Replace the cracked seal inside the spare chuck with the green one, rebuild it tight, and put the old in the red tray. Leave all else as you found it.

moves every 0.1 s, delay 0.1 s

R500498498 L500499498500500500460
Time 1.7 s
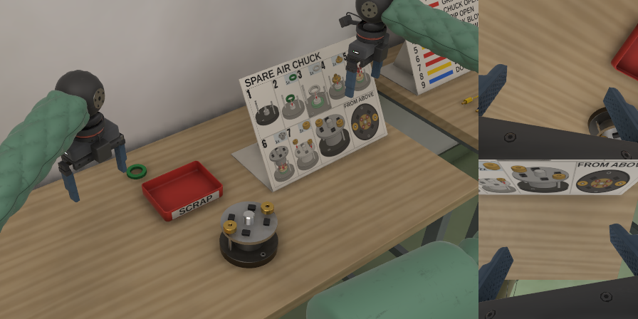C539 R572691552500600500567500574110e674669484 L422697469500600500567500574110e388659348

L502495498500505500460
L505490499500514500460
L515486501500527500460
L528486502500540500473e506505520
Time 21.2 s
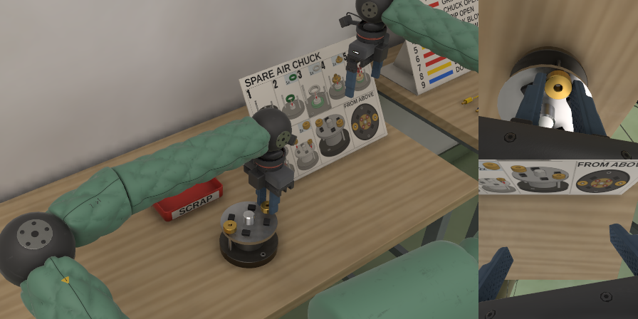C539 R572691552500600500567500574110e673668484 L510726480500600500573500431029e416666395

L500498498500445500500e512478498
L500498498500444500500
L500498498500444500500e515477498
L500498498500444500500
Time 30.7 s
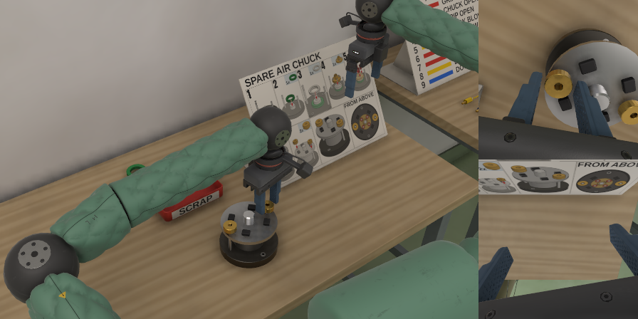C539 R572691552500600500567500574110e673668484 L510725480500600500424500435037e413684400

L500499498500556500500e503518508
L501499499500555500500
L500498499501556500500e504515507
L500499498500547500482
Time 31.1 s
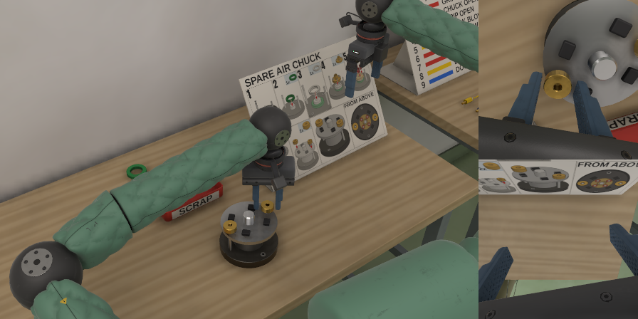C539 R572691552500600500567500574110e673668484 L510725480500600500403500524037e413692402

L500499498500526500500
hold
hold
hold
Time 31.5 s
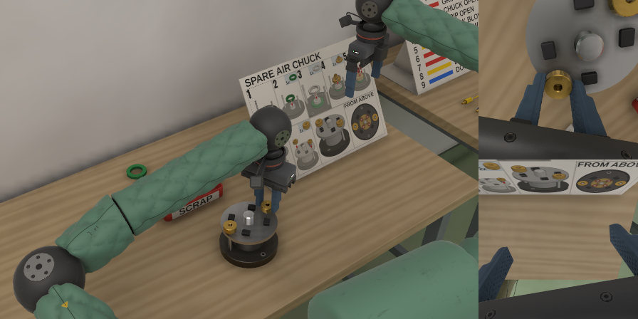C539 R572691552500600500567500574110e673668484 L510725480500600500416500555029e413694403

hold
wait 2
L500498499500480500500
L500498499500459500500e503492501
L500498499500450500500
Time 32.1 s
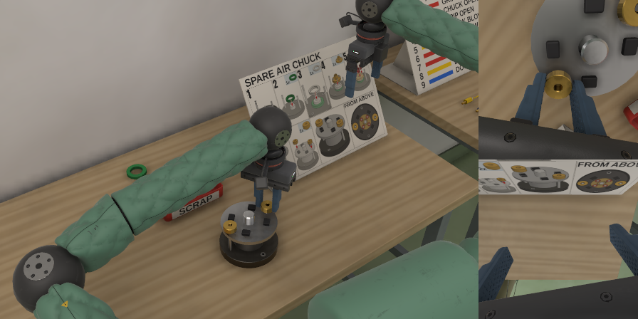C539 R572691552500600500567500574110e673668484 L510725480500600500407500536029e413693403

L500498499500446500500e502488499
L500498499500444500500
L500498499500444501500e503487499
L500498499500444501500e504485499
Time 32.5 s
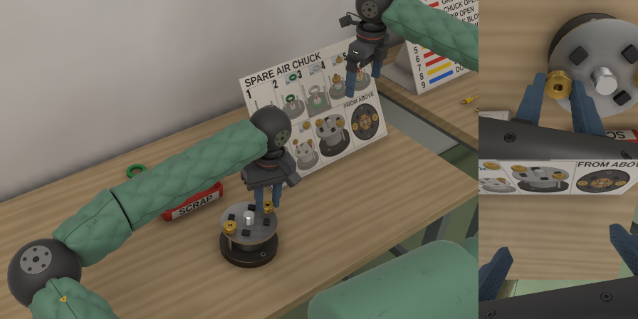C539 R572691552500600500567500574110e673668484 L510725480500600500409500458029e413687401

L500498499500443500500
L500498499500445500500e504483498
L500499499500445501500
L500499499500443501500e506481498
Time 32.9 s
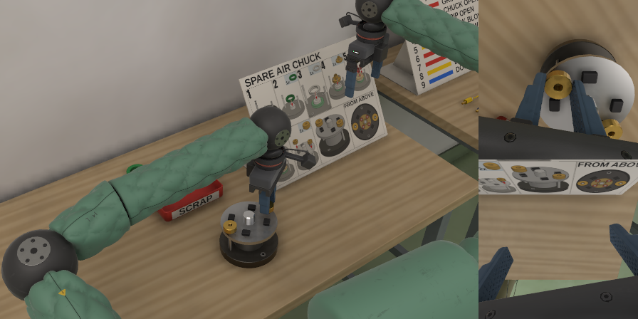C539 R572691552500600500567500574110e673668484 L510725480501600500472500404029e413680399

L500499499500443500500
L500499499500444500500e507482498
L500499499500444500500
L500499498500443500500e509479498
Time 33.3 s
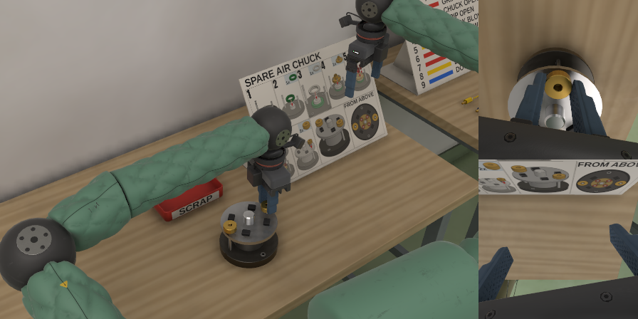C539 R572691552500600500567500574110e673668484 L510725480500600500553500415029e415671397

L500498498500444500500
L500498499500445500500e511479498
L499497498500446500500
L500496498500448500500e512478498
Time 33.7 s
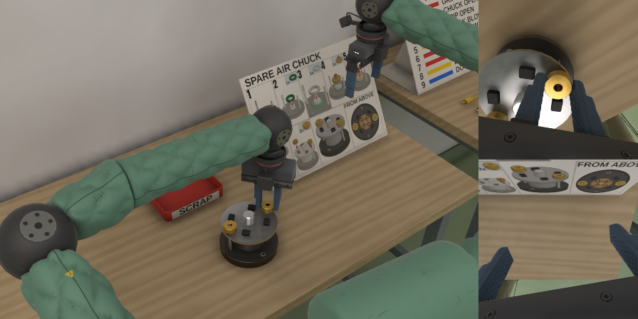C539 R572691552500600500567500574110e673668484 L510725480500600500600500495029e419657393

L500496499500454500500e512481499
L500496499500472500500e509489501
hold
L499498498500499500500
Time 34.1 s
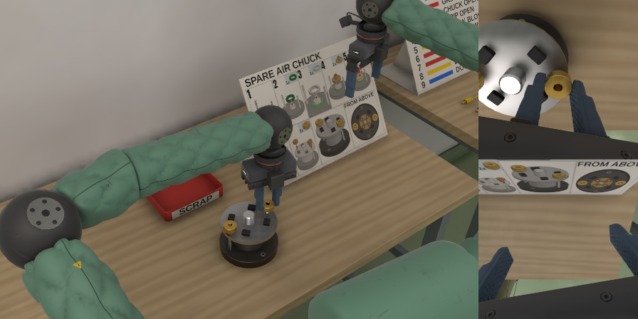C539 R572691552500600500567500574110e673668484 L510724480500600500593500537029e422651391

hold
L500497498500501500500
L500491498500505500500
L497485497500510500500
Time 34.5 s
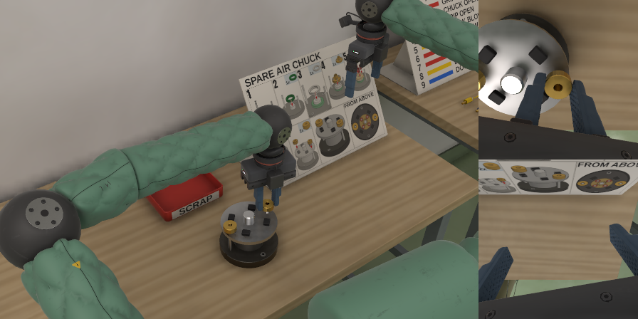C539 R572691552500600500567500574110e673668484 L510723480500600500594500535029e421651391

L486482490500519500500
L474482482500528500500e477511485
L462486474500534500500e468516477
L456492470500538500500e463522473
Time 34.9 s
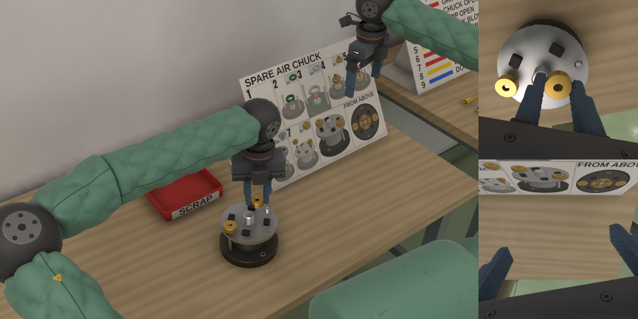C539 R572691552500600500567500574110e673668484 L502717475500600500600500503029e415652386

L455499470500539500500e463527472
L454504470500540500500e463530471
L455509470499539500500e465533471
L456513470499539501500e468533470
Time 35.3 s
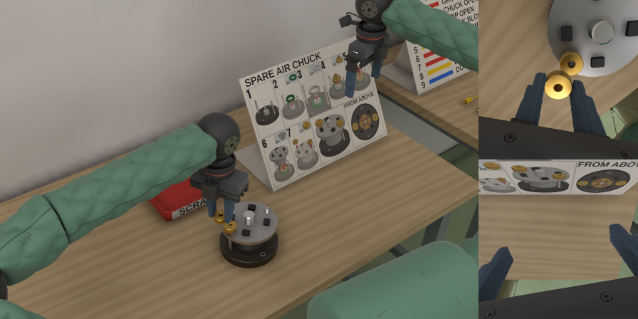C539 R572691552500600500567500574110e673668484 L482717463501600500585500447029e398662371

L459519472500539501500e471535471
L461524474500540500500e473536471
L466531477500538500500e477537475
L474535482500535500500e483536482
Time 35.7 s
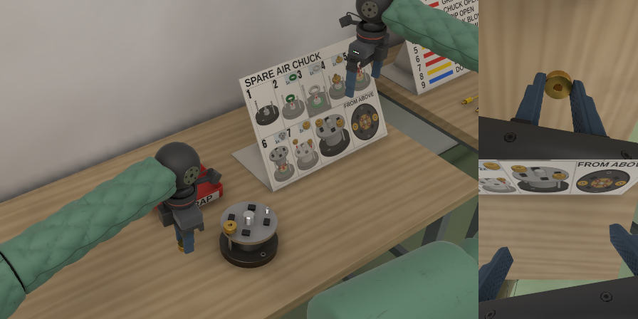C539 R572691552500600500567500574110e674669484 L464727451501600500541500409029e384677356

L483534488500530501500
L491528493500523501500
L497518496500515500500
L499511497500510500500
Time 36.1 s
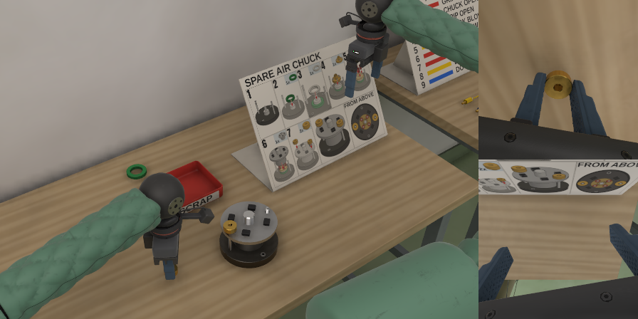C539 R572691552500600500567500574110e674669484 L457741447500600500501500400029e378689349

L500504498
L500500499
L500499499500500500500
hold
hold
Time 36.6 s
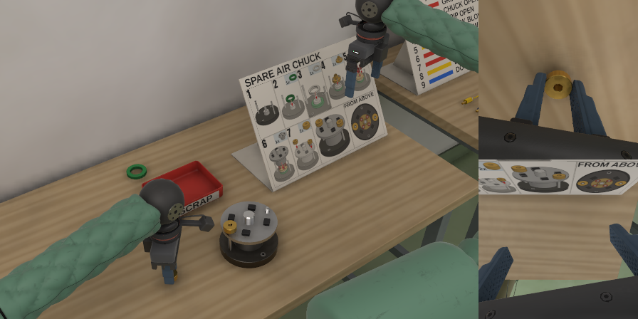C539 R572691552500600500567500574110e674669484 L457744447500600500495500400029e377692349

hold
L500502499
L501505499
L501506498
L500504498500500500513
